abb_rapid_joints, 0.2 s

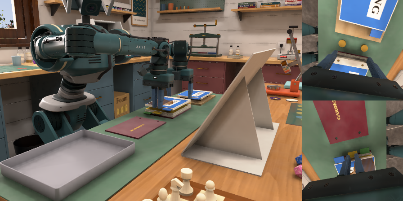R joints 96 25 -97 99 95 -86 -15, 439 -62 49, -1 -2 -100, -100 2 1, 13. L joints 85 36 -83 104 86 -96 -23, 442 130 49, 0 3 -100, 100 -2 0, 90. Torso joints 259. Base. Camera 890 -880 291, -49 84 -23, 86 51 1
T_ROB_R: MoveAbsJ [95.9,24.6,-96.8,99.2,94.8,-86.0,-14.8], vmax, fine, tool0;
T_ROB_R: g_MoveTo 13.5;
T_ROB_L: MoveAbsJ [84.9,35.9,-83.2,104.4,86.2,-96.2,-22.8], vmax, fine, tool0;
T_ROB_L: g_MoveTo 89.6;
Set_torso [259.3];
Set_base [0.0,0.0,0.0];

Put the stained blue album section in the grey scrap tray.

T_ROB_R: MoveAbsJ [99.3,24.4,-95.5,98.9,98.5,-86.9,-15.2], vmax, fine, tool0;
T_ROB_R: g_MoveTo 13.6;
T_ROB_L: MoveAbsJ [87.5,35.3,-80.9,104.2,89.6,-98.1,-22.3], vmax, fine, tool0;
Set_torso [257.9];
Set_base [-0.2,0.1,0.0];
